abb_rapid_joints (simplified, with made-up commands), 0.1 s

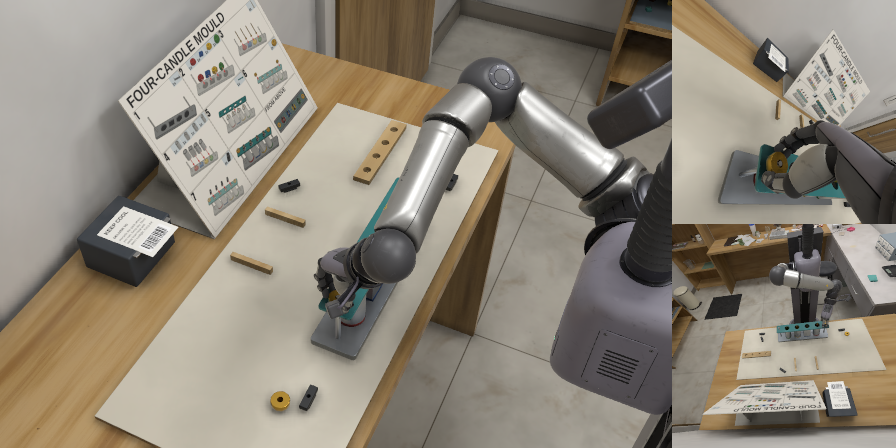R joints 119 10 72 107 -97 -91 124, 442 64 123, 0 1 -100, 87 -50 0, 27, tips 13 19 104, 20 58 105, 5 59 105, -8 36 47. Torso joints 683. Base. Camera 123 739 1063, 30 -63 -72, -90 -43 0
MoveAbsJ [118.8,9.8,72.1,107.4,-97.1,-90.6,124.2], v10, fine, tool0;
g_MoveTo 26.7;
Set_thumb [12.8,19.2,104.4];
Set_index [19.7,58.2,104.9];
Set_middle [5.3,58.9,105.0];
Set_ring [-8.3,35.8,47.1];
Set_torso [683.0];
Set_base [0.0,0.0,0.0];

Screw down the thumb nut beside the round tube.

MoveAbsJ [118.7,22.6,71.5,118.5,-108.0,-70.9,94.6], v600, fine, tool0;
g_MoveTo 31.4;
Set_thumb [12.6,16.9,104.5];
Set_index [19.7,60.2,104.9];
Set_middle [5.3,61.4,105.1];
Set_ring [-8.2,35.1,47.8];
Set_torso [684.3];
Set_base [0.1,0.0,0.0];
